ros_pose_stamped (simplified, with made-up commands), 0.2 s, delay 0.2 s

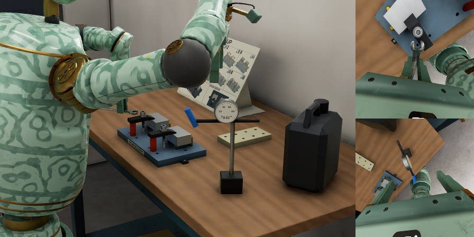R 397 -334 333, -1 1 -100, -61 -79 0, 110. L 360 143 98, 1 -1 -100, -78 -63 0, 15. Base. Camera -329 -1454 716, 45 82 -35, 87 -49 -1
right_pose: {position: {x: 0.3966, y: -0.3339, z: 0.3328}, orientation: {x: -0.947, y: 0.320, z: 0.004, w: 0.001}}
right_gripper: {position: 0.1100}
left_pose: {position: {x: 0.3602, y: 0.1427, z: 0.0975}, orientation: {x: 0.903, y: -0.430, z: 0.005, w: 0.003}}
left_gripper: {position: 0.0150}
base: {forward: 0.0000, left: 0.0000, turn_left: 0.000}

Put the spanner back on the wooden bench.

right_pose: {position: {x: 0.3966, y: -0.3338, z: 0.3328}, orientation: {x: -0.947, y: 0.320, z: 0.004, w: 0.001}}
left_pose: {position: {x: 0.3692, y: 0.1742, z: 0.1068}, orientation: {x: 0.950, y: -0.312, z: 0.001, w: 0.002}}
left_gripper: {position: 0.0001}
base: {forward: -0.0001, left: -0.0001, turn_left: 0.000}
